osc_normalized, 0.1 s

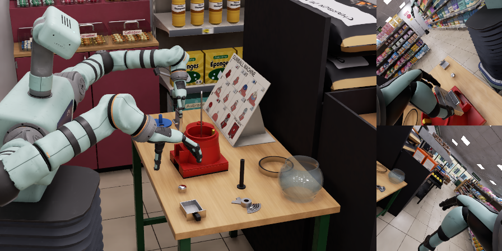R 471 -317 407, 19 14 -97, 96 15 21, 81, tips 13 -10 103, 18 89 104, 3 90 105. L 427 409 221, -9 -1 -100, -35 94 2, 34, tips 13 -8 105, 12 -71 105, 6 -38 53. Base. Camera 549 -1469 1037, -4 91 -42, 100 4 0

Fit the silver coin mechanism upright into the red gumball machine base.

[-0.009, 0.010, 0.004, 0.000, 0.000, 0.000, -1.00, 0.000, 0.000, 0.000, 0.000, 0.000, 0.000, 0.000, 0.000, 0.000, -0.004, 0.011, -0.003, -0.003, -0.001, 0.000, 0.53, 0.000, 0.000, 0.000, 0.000, 0.000, 0.000, 0.000, 0.000, 0.000, 0.000, -0.026, -0.011]
